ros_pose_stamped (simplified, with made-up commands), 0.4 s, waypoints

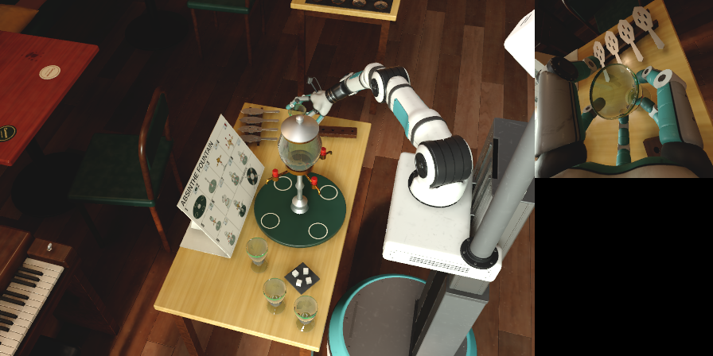R 567 -534 95, 74 20 -64, -62 -17 -77, 75, tips 0 -65 147, 39 -12 150, 21 29 147, -21 29 147, -39 -12 150. Base. Camera 204 952 1609, 21 -59 -78, -96 -27 -5
pose: {position: {x: 0.5672, y: -0.5340, z: 0.0946}, orientation: {x: -0.719, y: 0.552, z: -0.258, w: 0.335}}
gripper: {position: 0.0748}
thumb: {thumb_x: 0.0000, thumb_y: -0.0648, thumb_z: 0.1468}
index: {index_x: 0.0394, index_y: -0.0122, index_z: 0.1496}
middle: {middle_x: 0.0212, middle_y: 0.0288, middle_z: 0.1470}
ring: {ring_x: -0.0210, ring_y: 0.0287, ring_z: 0.1472}
little: {little_x: -0.0388, little_y: -0.0121, little_z: 0.1496}
base: {forward: 0.0000, left: 0.0000, turn_left: 0.000}

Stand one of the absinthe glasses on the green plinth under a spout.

pose: {position: {x: 0.5657, y: -0.5221, z: 0.1164}, orientation: {x: -0.720, y: 0.553, z: -0.251, w: 0.336}}
gripper: {position: 0.0740}
thumb: {thumb_x: 0.0000, thumb_y: -0.0646, thumb_z: 0.1468}
index: {index_x: 0.0308, index_y: -0.0106, index_z: 0.1482}
middle: {middle_x: 0.0211, middle_y: 0.0287, middle_z: 0.1470}
ring: {ring_x: -0.0210, ring_y: 0.0286, ring_z: 0.1472}
little: {little_x: -0.0306, little_y: -0.0106, little_z: 0.1480}
base: {forward: -0.0004, left: -0.0006, turn_left: 0.000}
